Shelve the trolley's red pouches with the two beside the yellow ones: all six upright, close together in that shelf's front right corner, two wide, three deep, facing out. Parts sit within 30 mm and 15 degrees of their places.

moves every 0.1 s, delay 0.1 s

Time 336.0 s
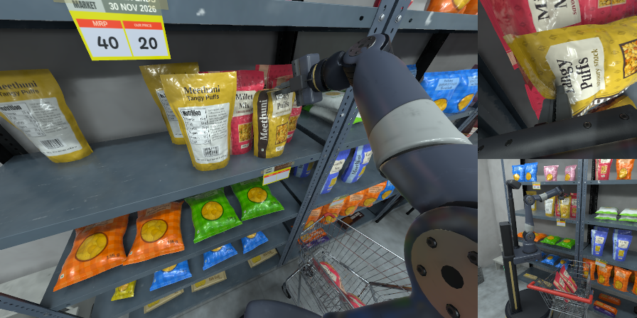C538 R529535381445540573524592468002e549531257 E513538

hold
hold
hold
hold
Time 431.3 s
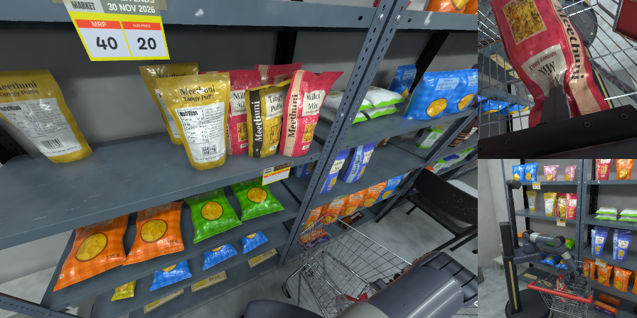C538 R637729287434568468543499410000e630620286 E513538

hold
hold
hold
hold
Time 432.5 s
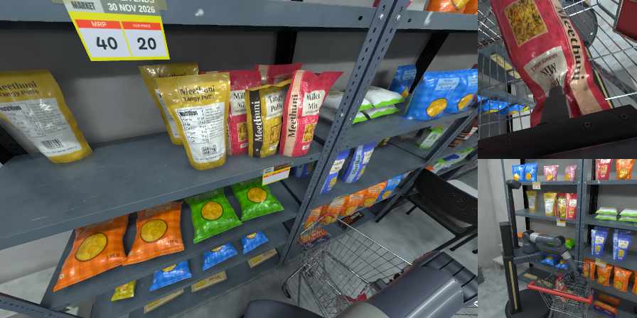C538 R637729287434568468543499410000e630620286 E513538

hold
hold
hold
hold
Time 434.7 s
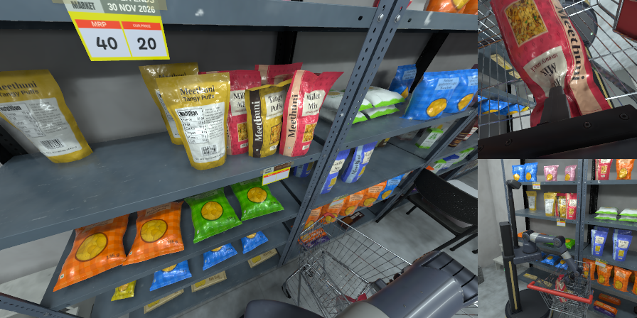C538 R637729287434568468543499410000e630620286 E513538

hold
hold
hold
hold
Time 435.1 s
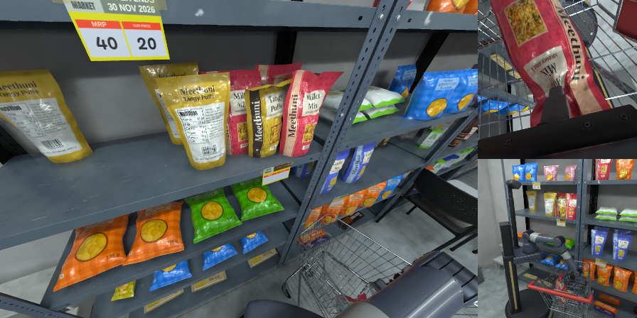C538 R637729287434568468543499410000e630620286 E513538

hold
hold
hold
hold
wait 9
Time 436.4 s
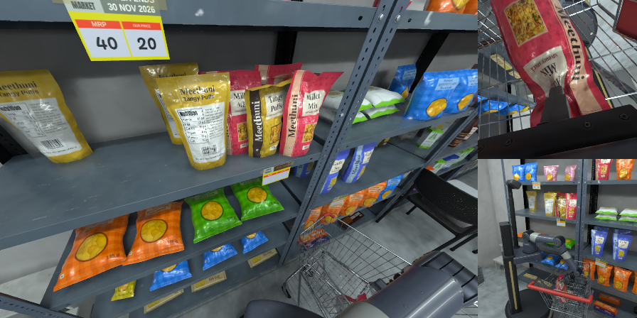C538 R637729287434568468543499410000e630620286 E513538

hold
hold
hold
hold
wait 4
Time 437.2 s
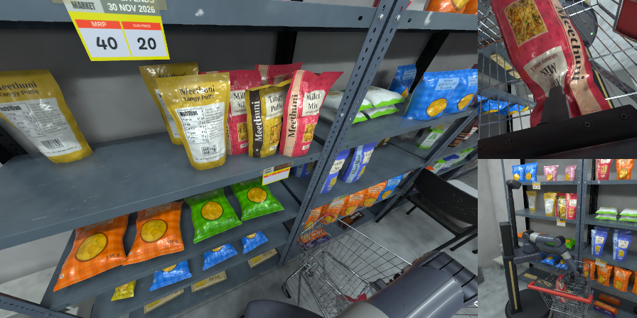C538 R637729287434568468543499410000e630620286 E513538

hold
hold
hold
hold
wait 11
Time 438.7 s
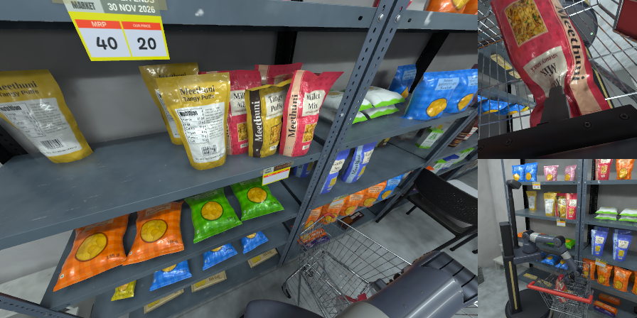C538 R637729287434568468543499410000e630620286 E513538

hold
hold
hold
hold
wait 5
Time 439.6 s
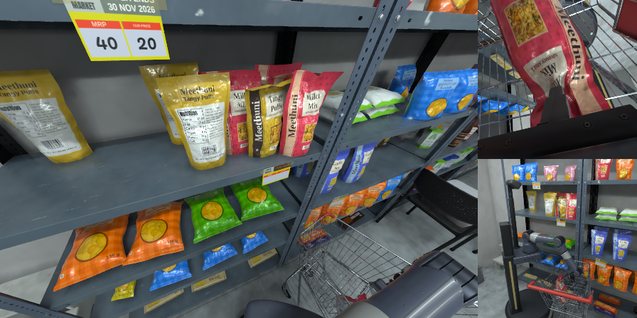C538 R637729287434568468543499410000e630620286 E513538

hold
hold
hold
hold
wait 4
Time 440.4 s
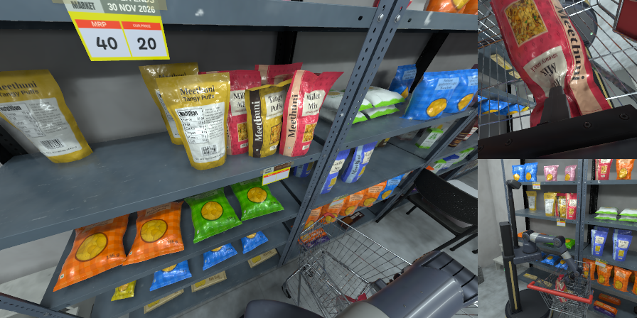C538 R637729287434568468543499410000e630620286 E513538

R497500498
R495501498
R495501498
R496501498501500500540
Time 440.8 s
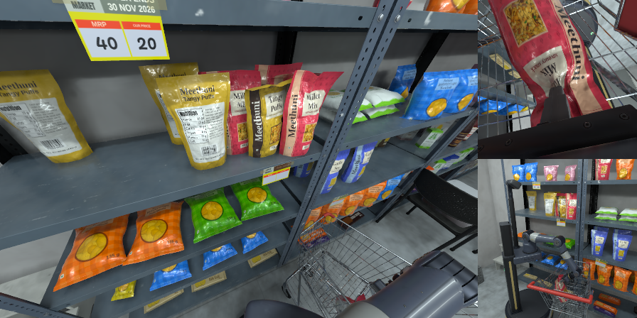C538 R635730287434568468543499410000e630620286 E513538

R498501499500500500540
R499500499500500500540
R499499500500500500540
R499499500500500500540
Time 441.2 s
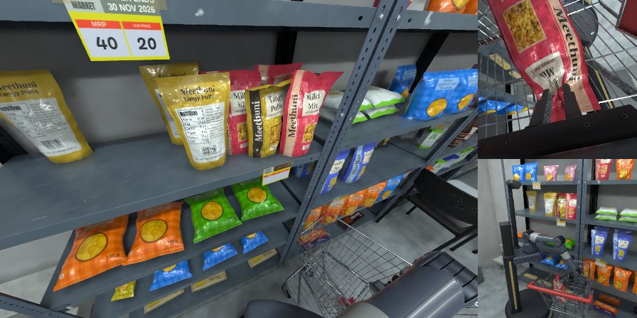C538 R635730286434568468543500410025e630620286 E513538

R499500500500500500540
R499500499500500500537
hold
R500499500
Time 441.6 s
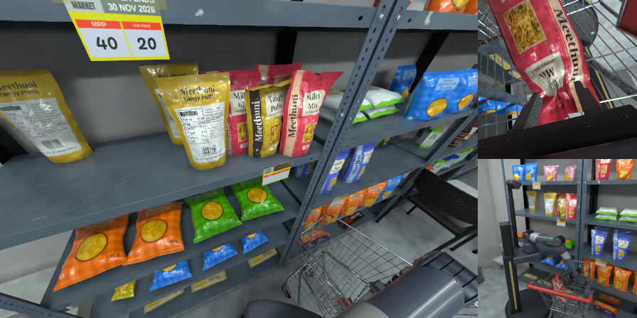C538 R635730286434568468543500410065e630620286 E513538

hold
hold
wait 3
R501499500
R508495504
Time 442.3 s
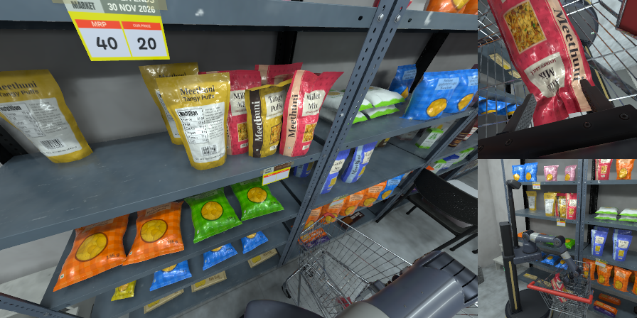C538 R635730286434568468543500410075e630620286 E513538

R516491507
R521489509
R522489510
R521489510
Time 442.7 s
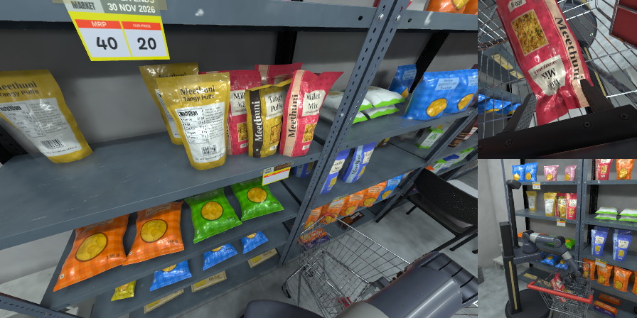C538 R641727289434568468543500410075e630622286 E513538

R520489509
R518490508
R515492507
R507496503
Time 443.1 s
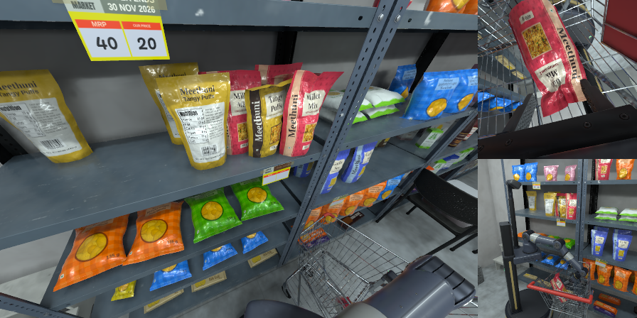C538 R650722294434568468543500410075e630628286 E513538

hold
hold
R499499500
R500500500
R499505500e499504500
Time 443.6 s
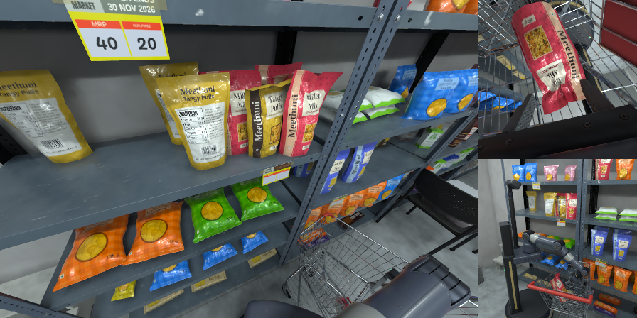C538 R652721295434568468543500410075e630630286 E513538

R499512499e500511500
R499518500e500517500
R500518500e499519500
R500513500e499514500
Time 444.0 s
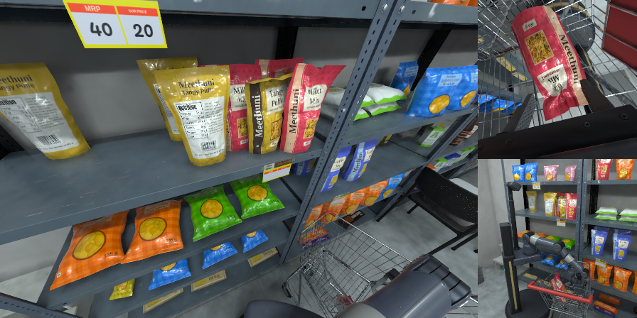C538 R649721295433568469541500409075e626630287 E513538

hold
hold
hold
hold
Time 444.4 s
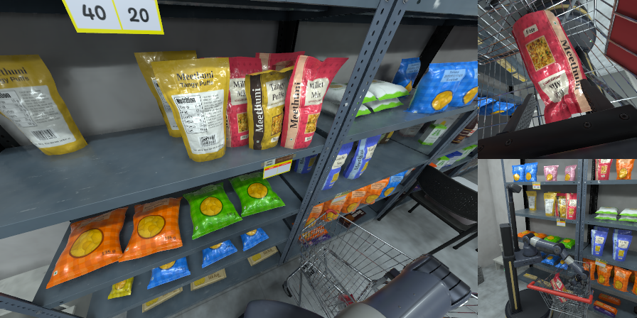C537 R649718291433568470540500408075e626627283 E513538

hold
R502515505503500493470
R506532511506500486500
R509543516509500482500
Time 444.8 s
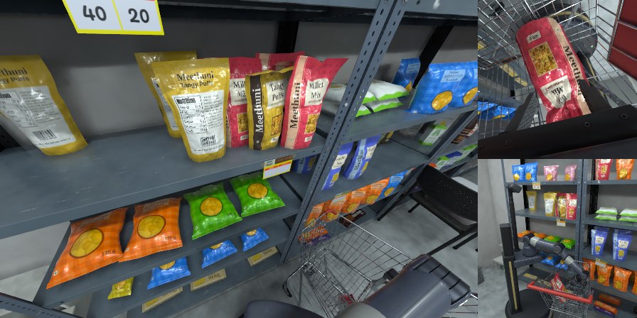C537 R650723293438573472540499408067e626626284 E513538

R510549516510500479500
R507553512509500481500
R503553508507500485500
R499550503505500489500
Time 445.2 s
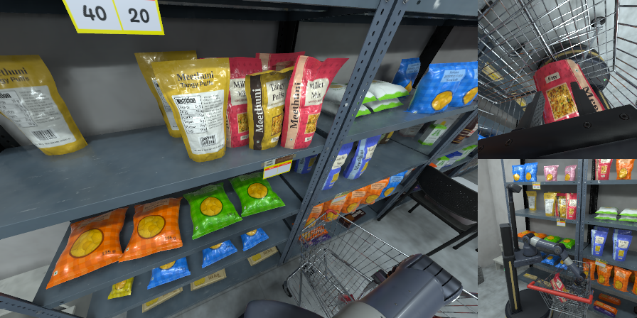C537 R654748299462591483540500408045e625631286 E513538

R496546499504500492500
R493539497
R491530496501500498500
R490521495
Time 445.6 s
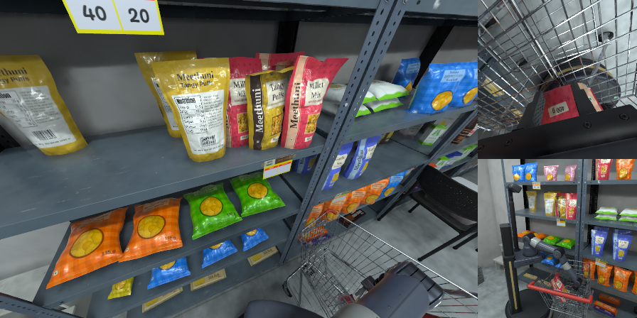C537 R651764298468594486540500408045e623640285 E513538

R490513495
R490507496500500500500
R491503496
R491501496499500501500
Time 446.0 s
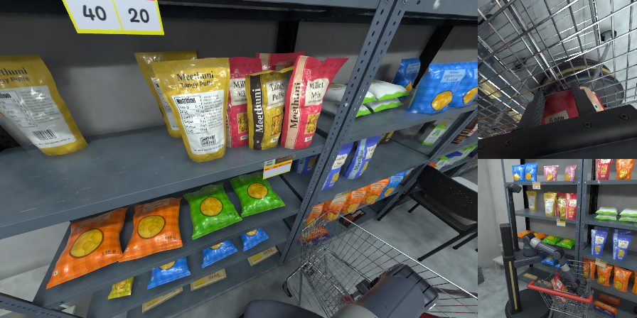C537 R647769296468594486540500408045e622644285 E513538

R491502495
R490502495
R490502496500500501500
R490502496
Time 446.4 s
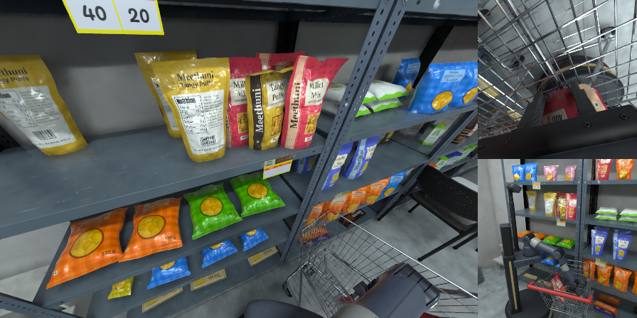C537 R644770295468594486540500408045e622643285 E513538

R490502495
R491502495499499501500
R491502496
R493501497500500501500
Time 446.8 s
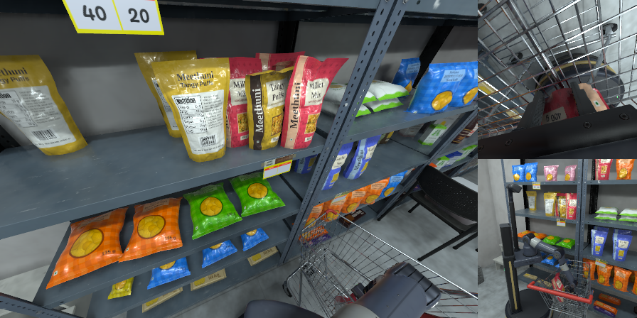C537 R640771293467593485540500409045e622642285 E513538

R498498499
R508489503
R517479507500500499500
R522472510501500498500
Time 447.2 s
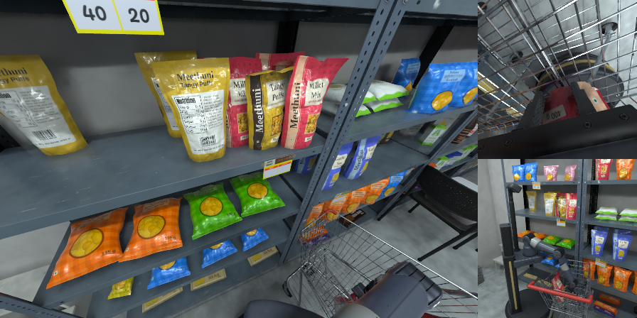C537 R642768294466593485540500408045e623641285 E513538

R522467510501500498500
R517458508501500498500
R513448506501500498500
R509444504501500498500
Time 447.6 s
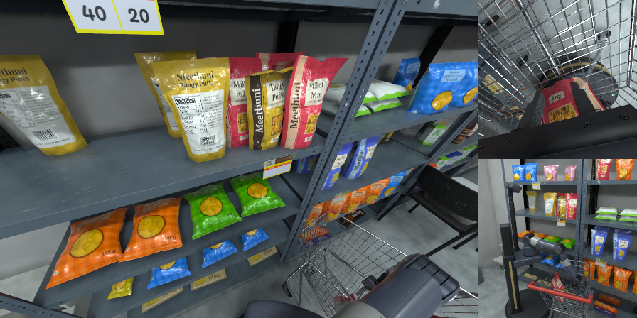C537 R650752298470594487540500408045e625629286 E513538

R507443503501500499525
R504445502501497500500
R501449500502492500500
R495458498505484502500
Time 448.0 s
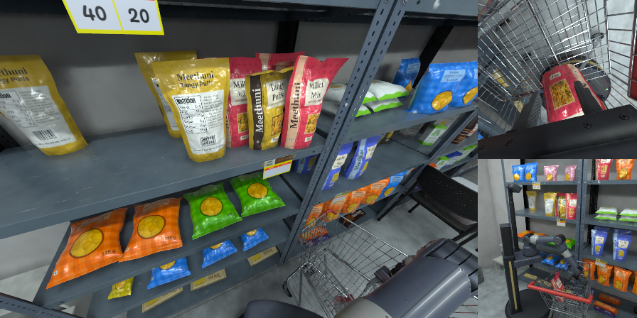C537 R653728299472595488543501410060e624606286 E513538

R491464496507478503500
R490468495507475504500
R489468495507475504500
R489468495507475504500
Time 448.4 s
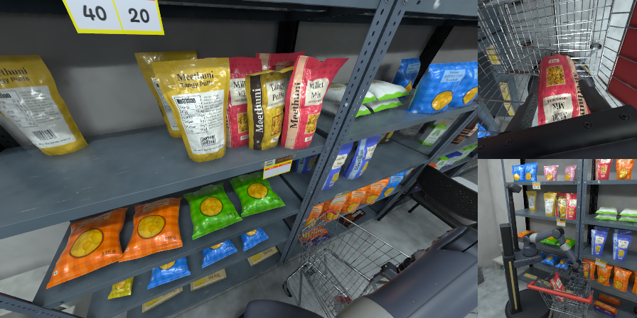C537 R649711297472595488573513433070e620586284 E513538

R489468495507475504500
R489468495507475504500
R489468493507474503500
R488472487507474503500
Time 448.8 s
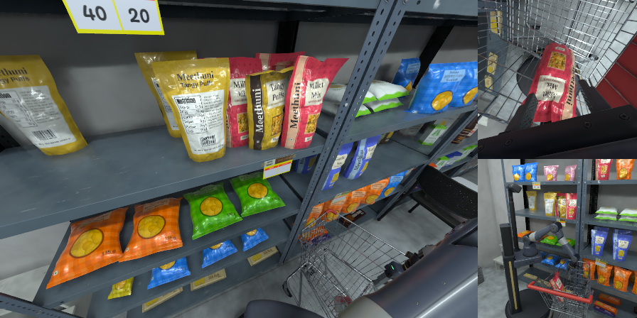C537 R645697295472595488592523468070e614573281 E513538

R487476480507475504500
R487479474507475504500
R487480471507475504500
R487482470507476504500
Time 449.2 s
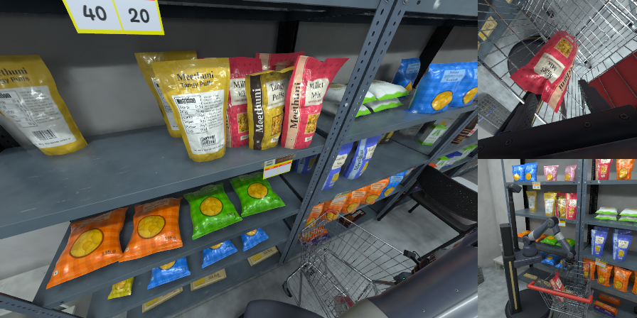C537 R640688286472595488596528502070e610565277 E513538

R488483472507477503500
R490486477505481502500
R492490483503487502500
R495495491502493502500
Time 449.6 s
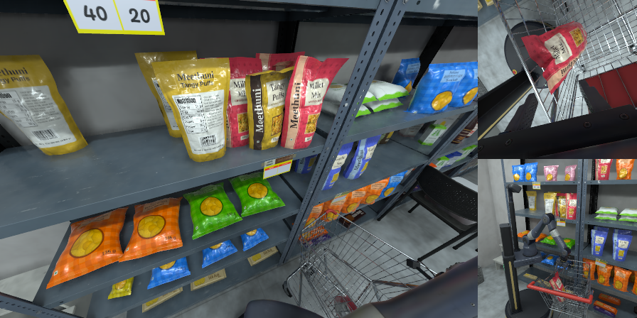C537 R635682276472595488589530534070e606556269 E513538

hold
hold
hold
hold
R494502513496500495536
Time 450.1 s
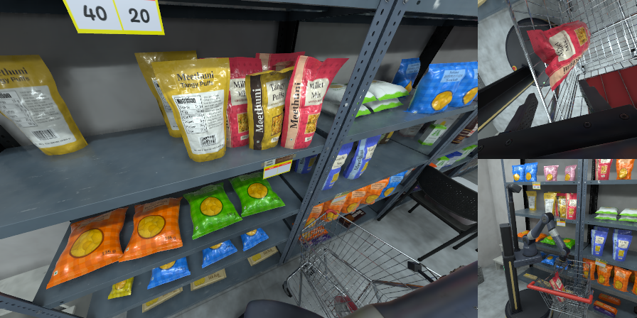C537 R634681274471595488587531538070e605555268 E513538

R489504527491500491500
R484506537488501489500
R483508540487501488500
R483512541487501488500
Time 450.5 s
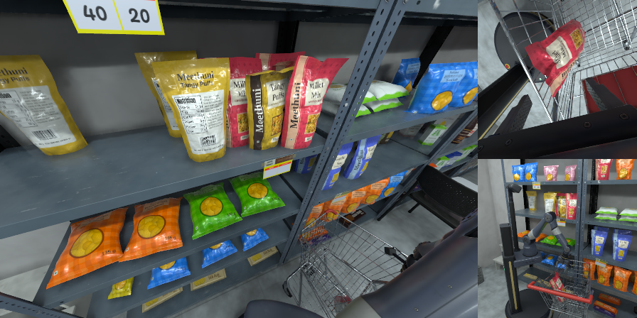C537 R630683286484595474591525533096e601555278 E513538

R486517539487501489500
R488525535488501491500
R490530531489501492500
R491533528489501493500
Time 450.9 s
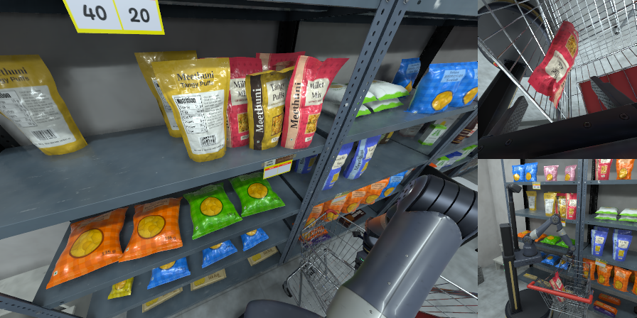C537 R624692303497590456594517528106e596563298 E513538

R492534526489501493500
R495534519490500494500
R497533511492500494500
R500531503493500495500
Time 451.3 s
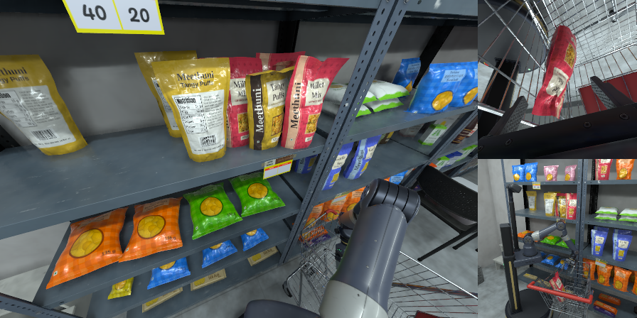C537 R621707313505581442596512525106e594582314 E513538

R501529498494499496500
R503527494496499496500
R503525493496499496500
R502524493496499496500
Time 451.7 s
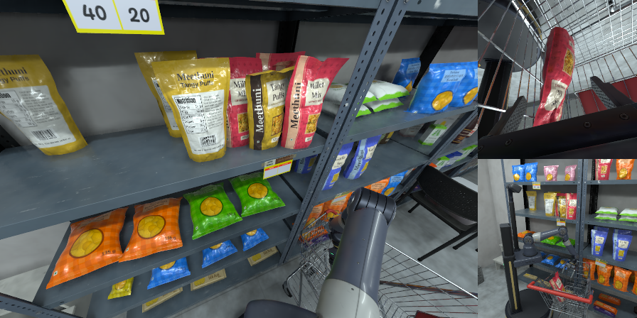C537 R622722311511574434597507525106e595601321 E513538

R502521495497499497500
R501512497498500498500
R500504498
hold
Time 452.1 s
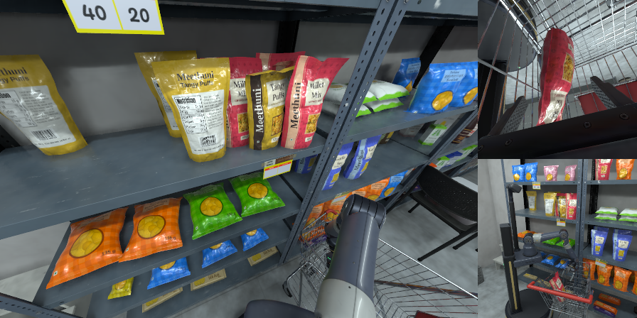C537 R623727310514571431597505525106e595607323 E513538

hold
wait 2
R503504494
R505510488499499499500
R506513485498499499500
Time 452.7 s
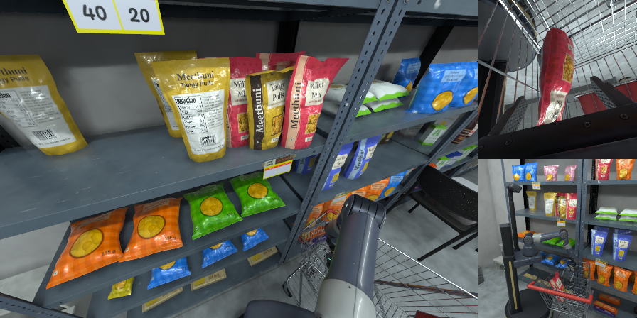C537 R623728309514572432597505525106e596608322 E513538

R506512486499500499500
R506511486499500499500
R506510486499499499500
R506507486499500499500
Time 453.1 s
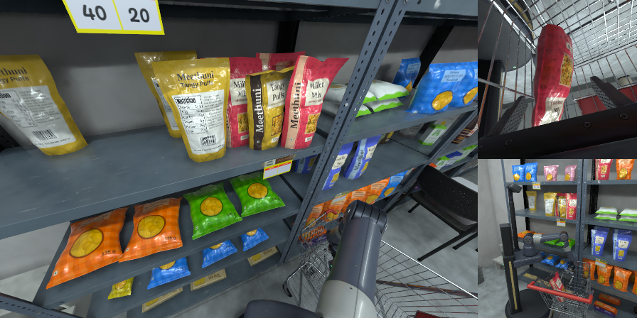C537 R626734303515570430597504526106e599613321 E513538

R506502487
R506500488
R505499489
R503499493
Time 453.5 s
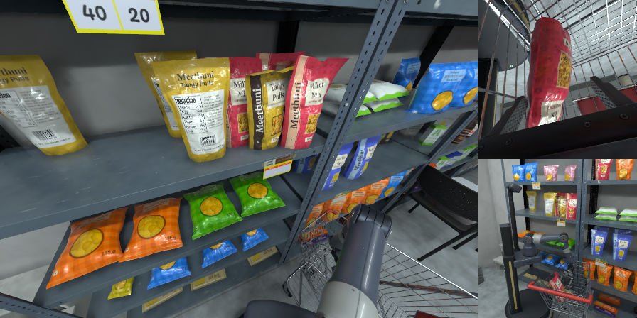C537 R629736297516569429597504525106e602615318 E513538

R501499497
hold
hold
hold
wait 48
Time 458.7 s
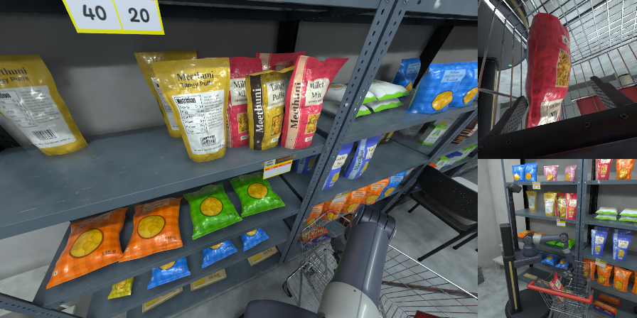C537 R629736296516569429597504525106e603614317 E513538

hold
hold
hold
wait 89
R497497508
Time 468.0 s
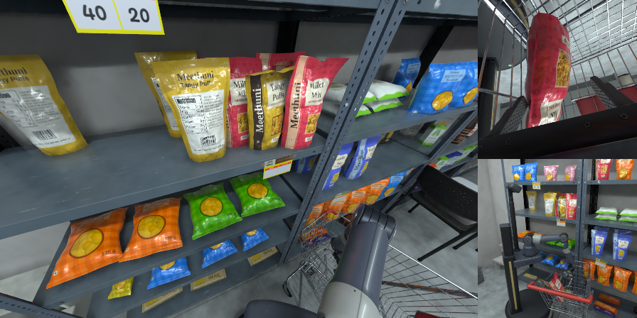C537 R629736296516569429597504525106e603614317 E513538

R494494517501499500500
R492493521
R494493521501500500479
R500494524503501502500
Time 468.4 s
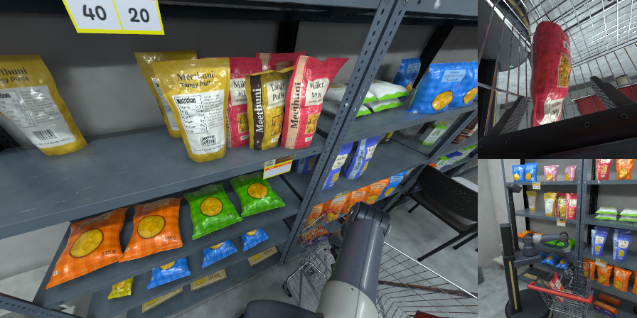C537 R627734302517569430596504526106e599613320 E513538

R508495525506501505460
R516499523510505506460
R521503518511511505460
R522508507510518503460
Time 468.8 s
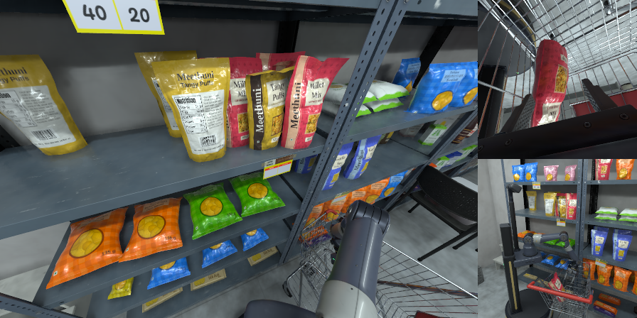C537 R632732313508578437597507521071e602613318 E513538

R520513497508524500500
R517515491506526498500
R514517488505527497500
R513518485504528497500
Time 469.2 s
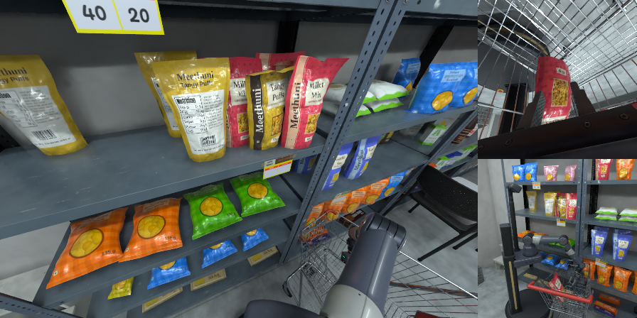C537 R640738312488584447599506486036e611621309 E513538

R512518483503527497500
R511518482502527496500
R511519482502528496500
R512519482502527497500
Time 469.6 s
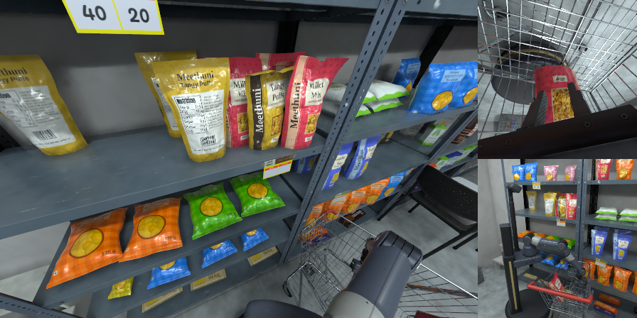C537 R645746306473586457587503452036e617628301 E513538

R512519482502527497500
R511519482501527496500
R510517483501525497500
R508513487501520498500
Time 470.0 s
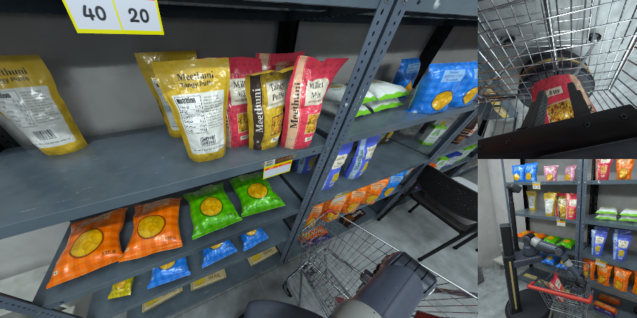C537 R650755297462589475556500417036e622640287 E513538

R506510491501514498500
R503505495500508498500
R501501498
hold
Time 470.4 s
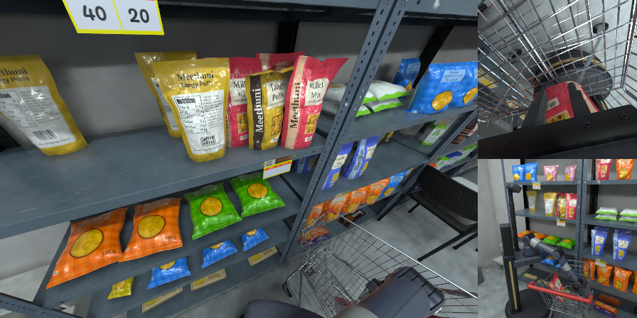C537 R652759294460590482540500409036e623643283 E513538

hold
R492504502
R484508505
R481510505
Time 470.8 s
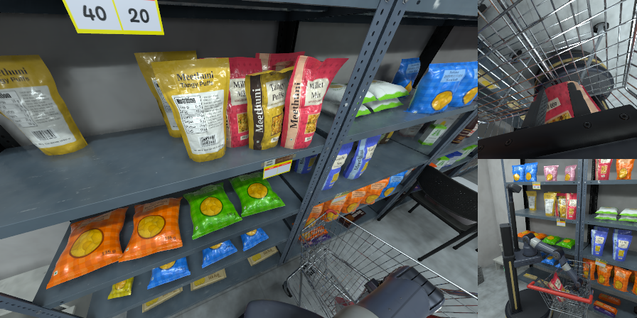C537 R650760295460590482540500409036e623643283 E513538

R483509504501500501500
R488506500
R492503496500500500500
R495502495
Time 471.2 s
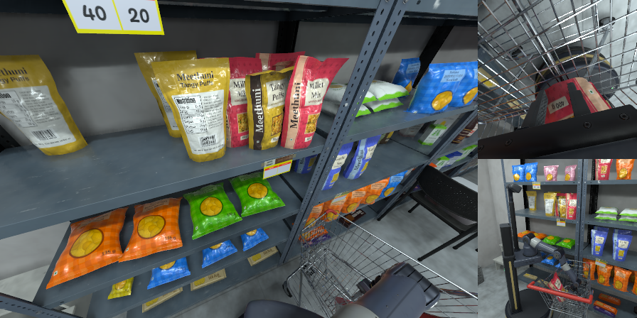C537 R644764295460590482540500409036e623642285 E513538

R495503495
R495502495
R495502495
R496502495
